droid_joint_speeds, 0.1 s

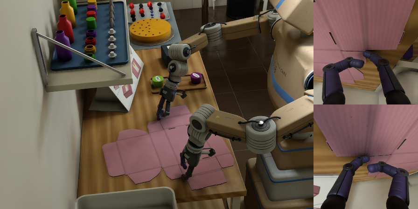R joints 77 18 -77 64 -61 -21 24, 580 -131 15, 41 24 -88, -22 96 17, 0, tips 0 2 146, 0 12 108. L joints 84 30 -85 76 -74 -14 51, 521 241 17, 26 -9 -96, -13 98 -13, 0, tips 0 1 147, 0 -12 108. Torso joints 442. Base. Camera 660 1454 1237, -4 -81 -59, -99 9 -6

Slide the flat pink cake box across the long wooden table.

[0.02, 0.17, 0.14, 0.19, -0.48, 0.12, 0.36, 1.00, 0.000, 0.000, 0.000, 0.000, 0.000, 0.000, -0.01, -0.09, 0.03, -0.04, -0.02, 0.12, -0.09, 1.00, 0.000, -0.011, 0.000, 0.000, 0.000, 0.000, 0.000, 0.000, 0.000, 0.00]
